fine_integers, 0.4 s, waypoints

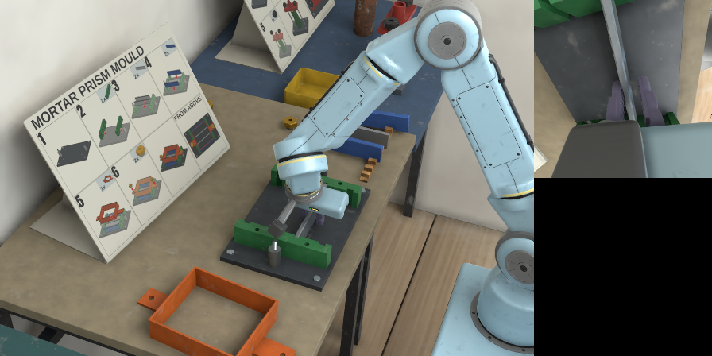R 475 -11 843, 1 -33 -95, -100 -1 -1, 20. Camera 102 1130 1893, 29 -72 -63, -92 -39 2
47517,-1079,84286,20503,-20371,3498,1962

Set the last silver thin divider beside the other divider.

47988,-533,85894,20483,-20374,3500,1962
